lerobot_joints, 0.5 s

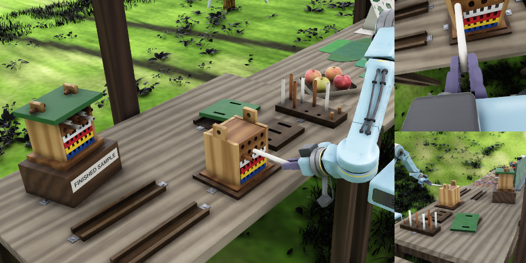R joints -74 38 19 102 -109 94 109, 259 513 138, 90 0 -43, 0 -100 1, 11. Torso joints 472. Base. Camera -295 1334 771, 64 -60 -47, -71 -70 -8
{"j1.pos": -74.1, "j2.pos": 37.6, "j3.pos": 18.6, "j4.pos": 102.3, "j5.pos": -109.3, "j6.pos": 94.3, "j7.pos": 108.6, "grip.pos": 15, "t1.pos": 472.4, "forward.pos": 0.0, "left.pos": 0.0, "turn_left.pos": 0.0}

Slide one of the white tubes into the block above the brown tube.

{"j1.pos": -71.4, "j2.pos": 37.8, "j3.pos": 18.4, "j4.pos": 101.9, "j5.pos": -109.8, "j6.pos": 91.3, "j7.pos": 109.0, "grip.pos": 11, "t1.pos": 472.4, "forward.pos": 0.0, "left.pos": 0.1, "turn_left.pos": 0.0}
